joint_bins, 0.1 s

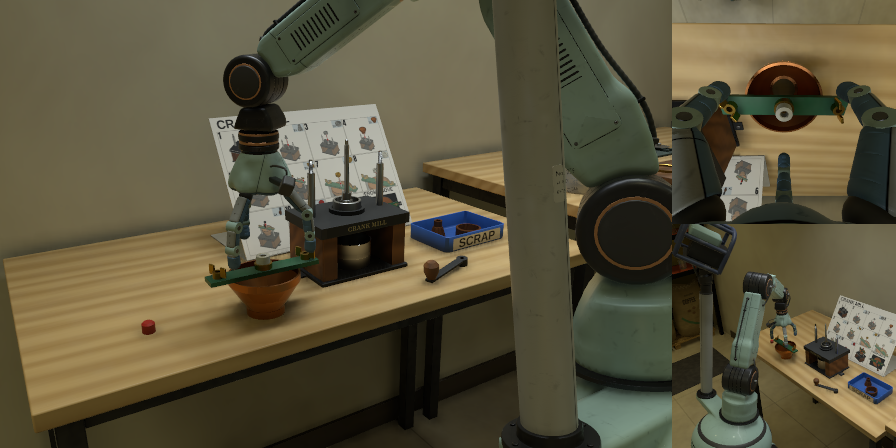R joints -37 17 99 -9 54 -20, 381 284 115, 1 1 -100, 48 88 1, 128, tips 0 -73 146, 62 36 147, -62 36 147. Torso joints 150. Base. Camera -423 622 431, 82 -48 -31, -51 -86 -1

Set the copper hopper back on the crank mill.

129 131 130 127 123 128 230 128 128 128 128 128 128 128 128 128 128 128 128 128
